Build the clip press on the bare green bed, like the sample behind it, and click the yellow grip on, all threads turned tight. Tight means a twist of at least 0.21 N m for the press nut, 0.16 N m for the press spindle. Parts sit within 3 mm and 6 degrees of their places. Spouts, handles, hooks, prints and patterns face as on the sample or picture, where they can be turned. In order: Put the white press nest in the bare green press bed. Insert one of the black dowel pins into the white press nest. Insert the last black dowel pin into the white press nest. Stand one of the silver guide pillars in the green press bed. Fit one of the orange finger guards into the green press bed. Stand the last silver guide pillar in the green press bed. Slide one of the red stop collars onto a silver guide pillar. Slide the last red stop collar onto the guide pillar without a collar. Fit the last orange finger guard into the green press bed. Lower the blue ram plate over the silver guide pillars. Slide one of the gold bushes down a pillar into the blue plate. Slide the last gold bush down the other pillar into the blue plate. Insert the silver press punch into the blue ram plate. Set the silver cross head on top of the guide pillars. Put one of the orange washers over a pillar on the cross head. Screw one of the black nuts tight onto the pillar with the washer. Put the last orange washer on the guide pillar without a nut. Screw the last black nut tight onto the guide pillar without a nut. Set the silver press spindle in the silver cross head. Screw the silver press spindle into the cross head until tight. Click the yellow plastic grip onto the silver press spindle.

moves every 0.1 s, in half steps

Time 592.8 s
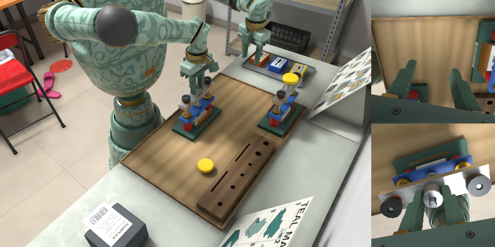C545 R505667455500600500427500431026e460580408 L556662492500600500563500422050e551633560

R498496499500610500500
R498498499499610502500
R498498499499612502500
R497498501499612502500e508442553
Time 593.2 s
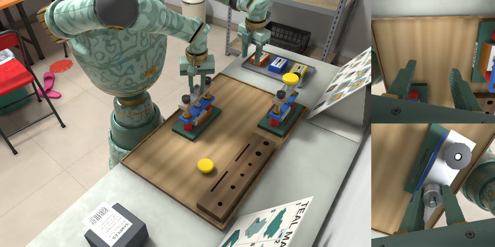C545 R505667455500600500400500495026e461571414 L556662492500600500563500422050e551633560

R497498501499604502500e513412600
R498498499499566502500e511428592
R498498499497526501500
hold
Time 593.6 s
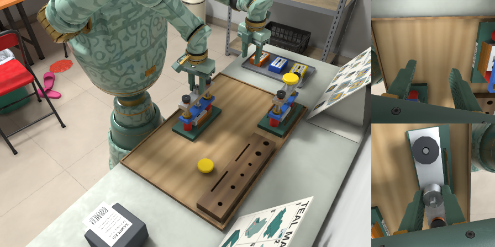C545 R505667455500600501415500553026e463559428 L556662493500600500563500422050e551633560

hold
R498498499499454502516
R498498499499410502500
R498498499500392500500
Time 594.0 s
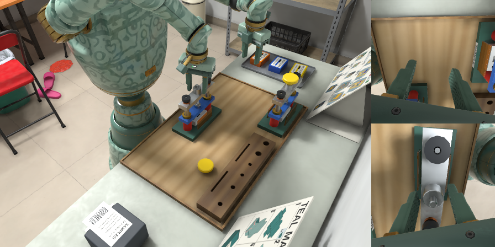C545 R505667455500600500406499534042e462562424 L556662493500600500563500422050e551633560

R497500501500392500500
R499500502500392500500
R499500502500390500500
R499500502500390500500
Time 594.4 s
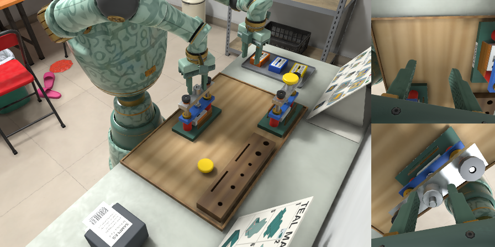C545 R505667455500600500415500447042e461570415 L556662492500600500563500422050e551633560

R499500502500392500500
R499498502500392500500
R500498500500392500500
R498500499500392500500
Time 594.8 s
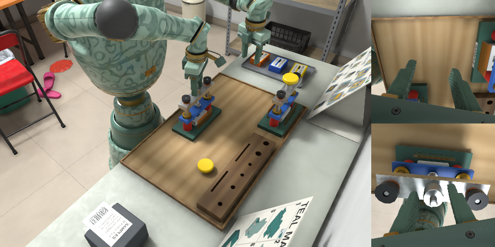C545 R505667455500600500478500402042e460579409 L556662492500600500563500422050e551633560

R498500499500392500500
R499500502500392500500
R499500502500392500500
R499500502500392500500
